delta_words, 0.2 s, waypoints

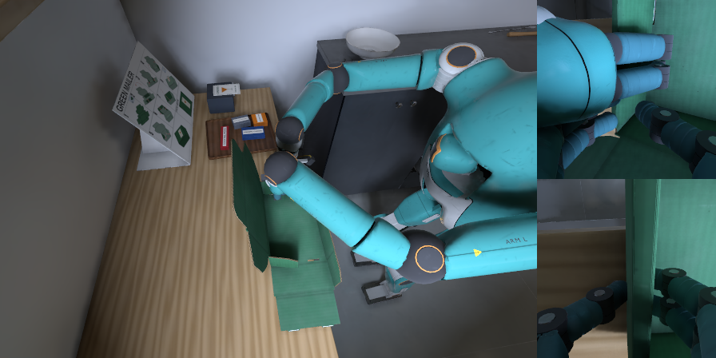R 49 677 482, -1 100 -4, 15 -4 -99, 3, tips 0 -5 143, 12 15 145, -12 15 144. L 17 608 447, -3 87 49, 8 49 -87, 12, tips 0 16 145, 12 -12 146, -12 -15 146. Base. Camera 1508, 0 80 60, 100 0 0

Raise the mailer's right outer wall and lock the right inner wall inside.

R right 1 down 6 near 4 tipaway 3 ccw 1 tipright 1 close 3t500518490i500484494m500487496 L right 1 down 8 away 6 tipnear 1 open 6t500499499i500487502m500500500
